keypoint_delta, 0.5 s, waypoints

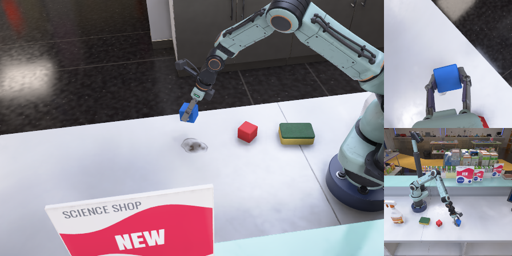R -42 632 792, -41 91 10, 33 4 94, 43. Camera 721, -3 66 75, 100 5 0

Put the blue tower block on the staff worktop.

R347518473498489468448485456
